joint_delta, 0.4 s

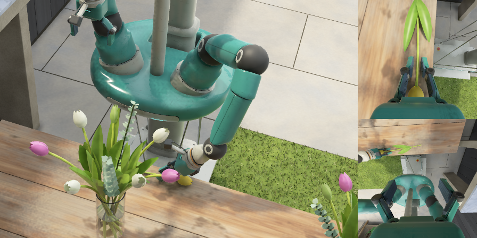R joints -35 26 51 -18 113 29, 430 -86 1232, 0 0 -100, 0 -100 0, 96. L joints 19 42 114 38 33 -139, 448 162 773, 5 -64 -77, -100 -7 0, 18. Torso joints 500. Camera 1631 457 2230, -70 -16 -70, -30 95 9

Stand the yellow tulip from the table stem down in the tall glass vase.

R500499502500499500500 L496488507498498513489
